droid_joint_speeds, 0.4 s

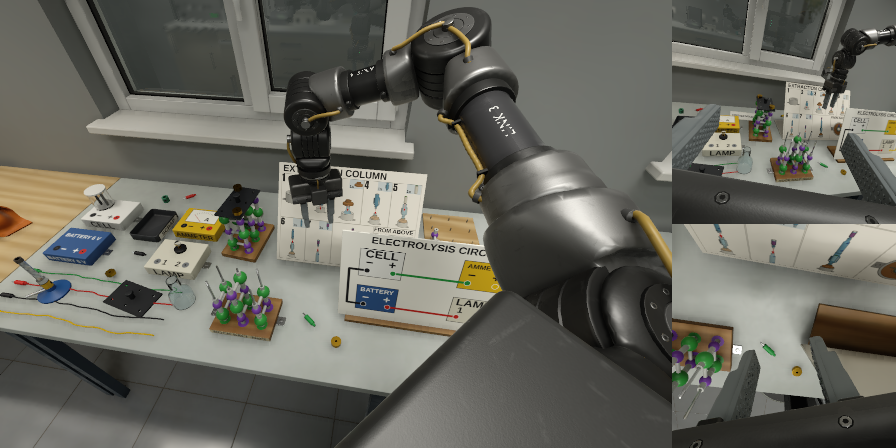R joints 109 36 -125 90 -68 17 -14, 556 -341 247, -5 0 -100, -41 -91 2, 46. L joints 20 60 7 113 -51 29 -110, 510 320 454, 44 -89 -7, -90 -44 0, 110. Torso joints 821. Base. Head -38 44. Camera 116 -50 741, 57 -44 -70, -61 -79 0

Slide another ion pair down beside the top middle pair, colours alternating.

[0.11, 0.67, -0.11, 0.28, -0.02, -0.27, -0.43, 0.58, 0.00, 0.00, -0.01, 0.00, 0.00, -0.01, 0.00, 0.00, 0.003, 0.000, 0.000, 0.000, 0.00, 0.00]
